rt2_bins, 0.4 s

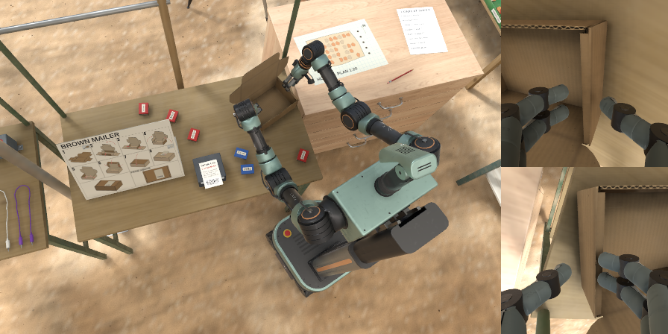R 664 -130 78, 3 27 -96, -12 96 27, 26, tips 0 -22 146, 12 22 145, -12 21 146. L 632 114 83, 24 -31 -92, -3 94 -33, 31, tips 0 24 145, 12 -24 147, -12 -23 146. Base. Camera 40 595 1601, 24 -22 -95, -54 -84 6

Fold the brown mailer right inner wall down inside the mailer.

0 129 126 141 137 120 128 202 128 128 128 128 127 129 128 128 128 129 128 106 128 128 128 192 128 128 128 128 128 128 128 128 128 128 128 128
